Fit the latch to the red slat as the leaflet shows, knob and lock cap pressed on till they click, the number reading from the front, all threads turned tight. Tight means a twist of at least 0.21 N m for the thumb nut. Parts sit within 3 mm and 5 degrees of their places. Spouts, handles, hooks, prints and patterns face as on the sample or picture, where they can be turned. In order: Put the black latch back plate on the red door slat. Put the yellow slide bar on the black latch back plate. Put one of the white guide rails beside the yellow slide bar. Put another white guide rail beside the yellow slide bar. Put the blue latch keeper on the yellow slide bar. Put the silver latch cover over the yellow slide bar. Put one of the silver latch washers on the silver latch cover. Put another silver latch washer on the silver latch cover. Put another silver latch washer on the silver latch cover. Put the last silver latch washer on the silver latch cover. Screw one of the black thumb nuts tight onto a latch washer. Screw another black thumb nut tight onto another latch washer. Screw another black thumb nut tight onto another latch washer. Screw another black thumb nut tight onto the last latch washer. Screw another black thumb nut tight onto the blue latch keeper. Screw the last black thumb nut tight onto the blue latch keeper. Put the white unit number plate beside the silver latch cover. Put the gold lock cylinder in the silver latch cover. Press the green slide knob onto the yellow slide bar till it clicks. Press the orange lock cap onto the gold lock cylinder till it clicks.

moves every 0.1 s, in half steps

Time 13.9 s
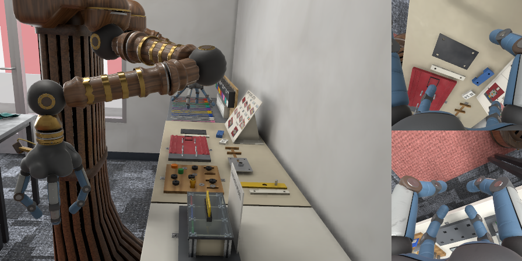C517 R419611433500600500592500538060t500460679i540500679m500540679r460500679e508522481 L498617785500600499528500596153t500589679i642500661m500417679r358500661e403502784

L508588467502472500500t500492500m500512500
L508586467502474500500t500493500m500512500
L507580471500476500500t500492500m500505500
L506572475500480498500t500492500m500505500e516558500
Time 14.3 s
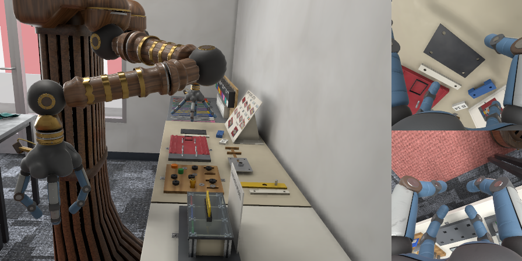C517 R419611433500600500592500538060t500460679i540500679m500540679r460500679e508522481 L500637778499600500507501600130t500579679i642500661m500430679r358500661e410514785

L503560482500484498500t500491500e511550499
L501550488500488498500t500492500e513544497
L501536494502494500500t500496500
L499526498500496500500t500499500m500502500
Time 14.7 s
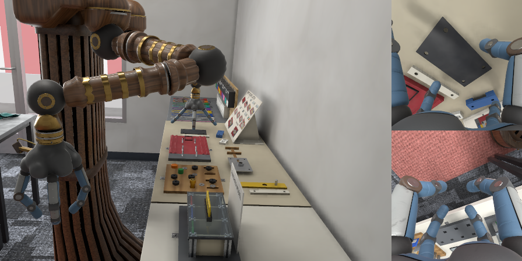C517 R419610433500600500592500538060t500460679i540500679m500540679r460500679e507522481 L501649775500600500498500600118t500569679i642500661m500432679r358500661e413524785

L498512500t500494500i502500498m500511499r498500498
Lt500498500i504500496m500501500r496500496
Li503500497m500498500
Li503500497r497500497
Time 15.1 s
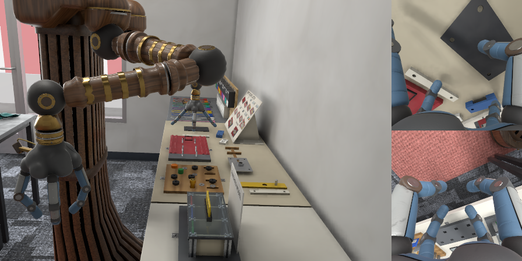C517 R419611433500600500592500538060t500460679i540500679m500540679r460500679e507522481 L501650775500600499497501600111t500567679i641500662m500436679r359500662e413525785

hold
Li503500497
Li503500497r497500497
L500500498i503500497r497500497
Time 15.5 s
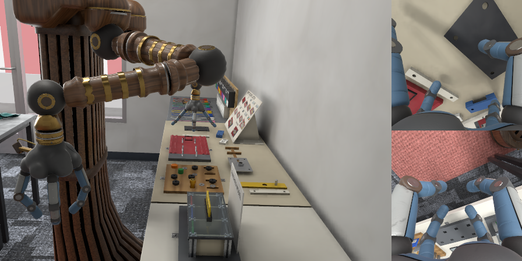C517 R419611433500600500592500538060t500460679i540500679m500540679r460500679e508522481 L501650775500600500497500600114t500567679i638500664m500433679r361500663e413525785

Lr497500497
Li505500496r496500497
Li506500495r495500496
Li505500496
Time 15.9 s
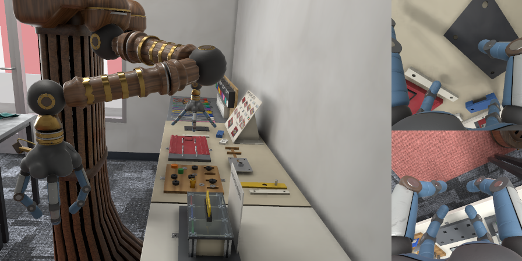C517 R419611433500600500592500538060t500460679i540500679m500540679r460500679e508522481 L501650775500600500497500600114t500567679i639500663m500433679r360500663e413525785

L498492501i505500496r495500496
L500482506i505500496r495500496
L502474515i505500496
L504474526
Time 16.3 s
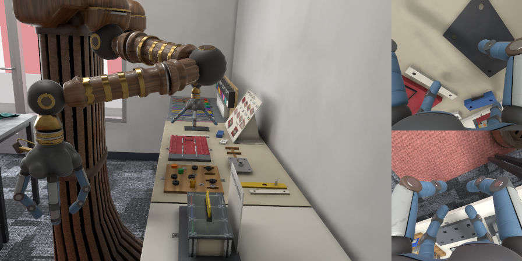C517 R419611433500600500592500538060t500460679i540500679m500540679r460500679e508522481 L502647777500600500497500600114t500567679i644500659m500433679r355500659e412523785

L509478539500498500500
L512484549i502500498
L512492551
L510498548502498499500
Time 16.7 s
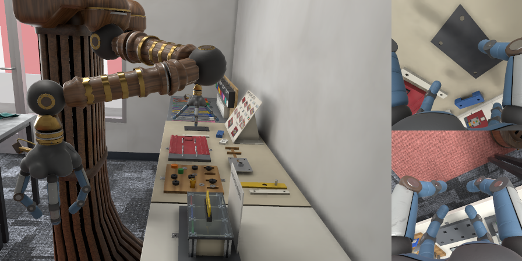C517 R419611433500600500592500538060t500460679i540500679m500540679r460500679e508522481 L504644787500600499496501600114t500567679i644500659m500433679r354500657e414522785

L508504541
L506512533
L503518519500498500500
L500524508
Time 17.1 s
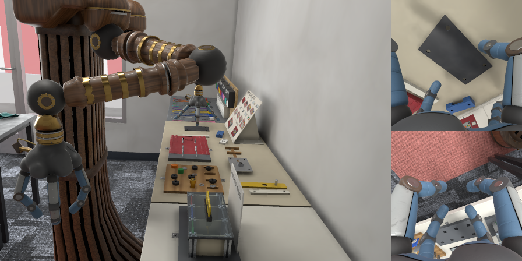C517 R419611433500600500592500538060t500460679i540500679m500540679r460500679e507522481 L506647794500600500495500600114t500567679i644500659m500433679r354500657e416524785

L500520502
L499510498
L498500500
hold
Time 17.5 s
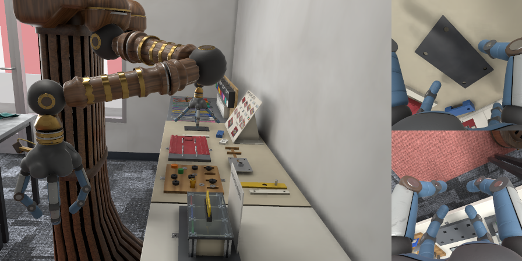C517 R419611433500600500592500538060t500460679i540500679m500540679r460500679e507522481 L506650795500600500494500600114t500567679i644500659m500433679r354500657e417526785

hold
L499504498
L499510498
L498516500
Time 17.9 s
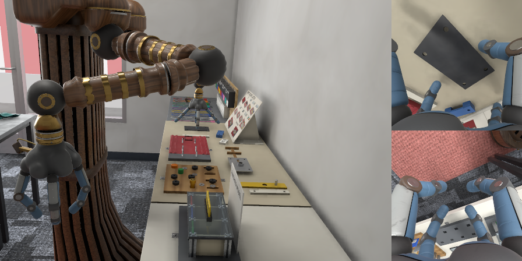C517 R419611433500600500592500538060t500460679i540500679m500540679r460500679e507522481 L506651794500600500494500600114t500567679i644500659m500433679r354500657e417527784

L498520500
L498520500
L499516498
L499510498
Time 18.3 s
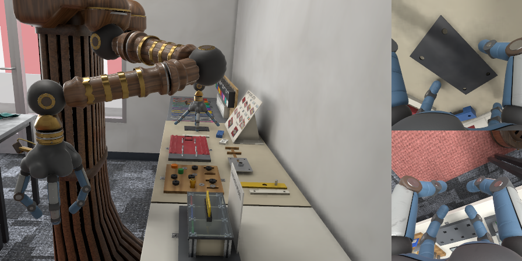C517 R419611433500600500592500538060t500460679i540500679m500540679r460500679e507522481 L506656794500600500494500600114t500567679i644500659m500433679r354500657e418530784

L498506500
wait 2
Lm500499501
hold
Lt500497500i502500498m500502501
L498504500t500495500m500505500
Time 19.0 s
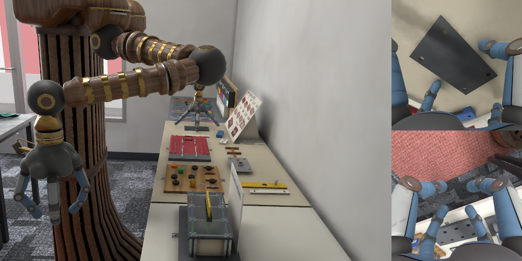C517 R419611433500600500592500538060t500460679i540500679m500540679r460500679e508522481 L506656794500600499494501600113t500566679i644500660m500433679r354500657e418530784

hold
Lt500495500
Lt500495500m500505500
Lt500495500
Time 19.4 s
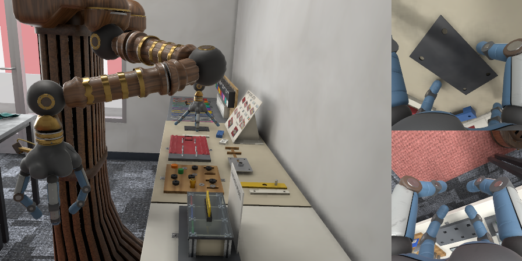C517 R419611433500600500592500538060t500460679i540500679m500540679r460500679e508522481 L506656794500600500494500600107t500562679i643500660m500436679r354500657e418530784

Lt500495500m500505500
Lt500495500
Lt500495500m500505500
Lt500495500
Lt500495500m500505500
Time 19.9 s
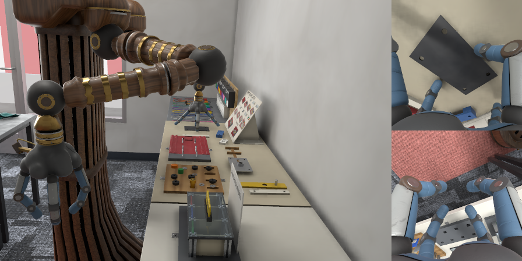C517 R419611433500600500592500538060t500460679i540500679m500540679r460500679e508522481 L506656794500600500494500600098t500557679i643500660m500438679r354500657e418530784

Lt500495500
Lt500495500m500505500
Lt500494500
Lt500500499m500505501
Lm500505500
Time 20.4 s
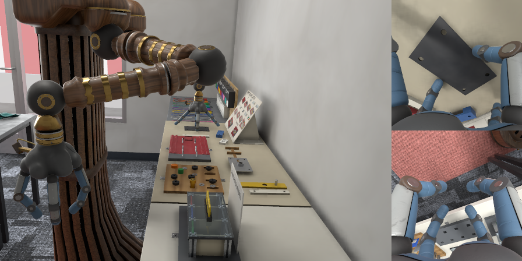C517 R419611433500600500592500538060t500460679i540500679m500540679r460500679e508522481 L506656794500600500494500600093t500554679i643500660m500442679r354500657e418530784

Lt500501500
Lm500505500
Lt500501500
Lt500501500
Lt500496499i502500498m500504499r501500501
Lt500494499i500500499m500507499r504500504
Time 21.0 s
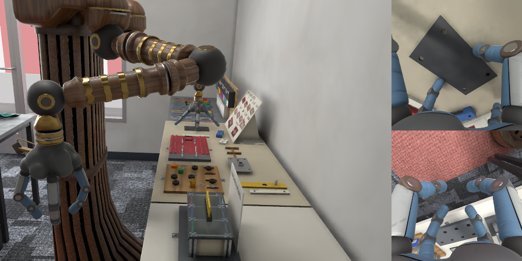C517 R419611433500600500592500538060t500460679i540500679m500540679r460500679e508522481 L506656794500600500494500600090t500554678i643500661m500445678r354500658e418530784

Lt500494499i499500501r505500505
Li499500501m500507499
Lt500495500m500508499
Lt500495499i499500501m500509498r502500501
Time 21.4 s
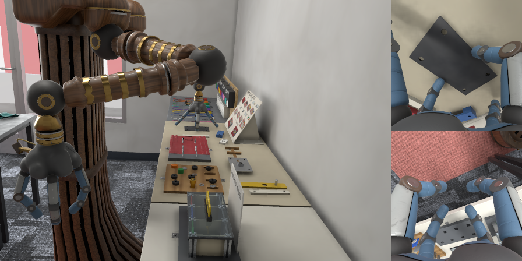C517 R419611433500600500592500538060t500460679i540500679m500540679r460500679e508522481 L506656794500600500494500600086t500552678i641500662m500446678r361500664e418530784

Lt500494499i498500502m500510498r501500501
Lt500493498i497500502m500511498r501500501
L498504501t500493499i497500502m500512498
Lt500490499i496500503m500517497r501500500
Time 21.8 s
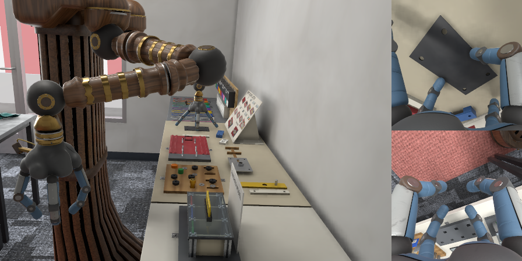C517 R419611433500600500592500538060t500460679i540500679m500540679r460500679e508522481 L506656794500600500494500600079t500547677i637500665m500448678r363500665e418530784

Lt500489498i494500504m500518496r502500501
Lt500489497i493500505m500520495r502500502
Lt500488496i494500504m500522494r507500505
L498504501i494500504m500523493
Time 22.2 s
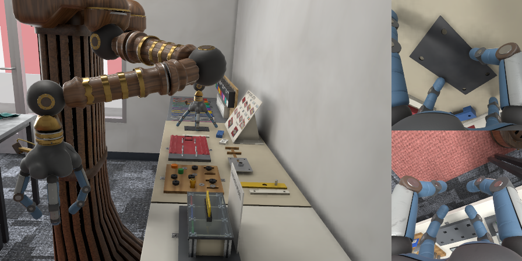C517 R419611433500600500592500538060t500460679i540500679m500540679r460500679e508522481 L506655794500600500494500600079t500546678i630500670m500448679r368500669e418530784

Lt500487496m500524493r505500503
Lt500486495i496500502m500525492r503500502
Lt500485495i496500502m500526492r504500502
Li496500502r505500503
Li495500502
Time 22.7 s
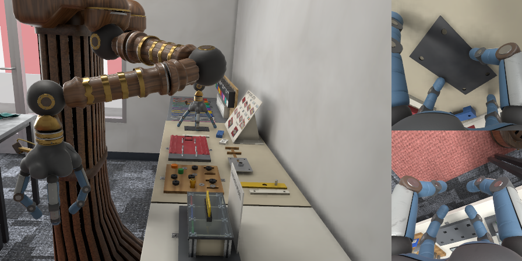C517 R419611433500600500592500538060t500460679i540500679m500540679r460500679e508522481 L506655794500600500494500600079t500546678i624500673m500448679r375500673e418530784

L498498501i495500502r504500502
L498490501i495500502
L498482500i496500502
L499476498r503500501
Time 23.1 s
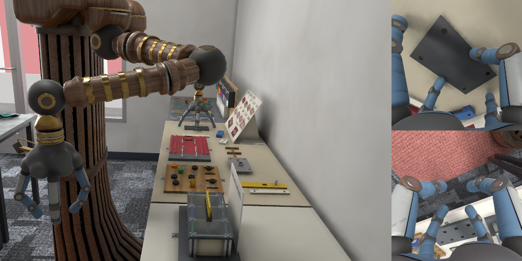C517 R419610433500600500592500539060t500460679i540500679m500540679r460500679e508522481 L506654795500600500494500600079t500547678i618500676m500449679r379500675e418529784

L498474493500502500500
L497474489500506500500r503500501
L495472478500510500500i499500500r504500501
L494472466500514500500
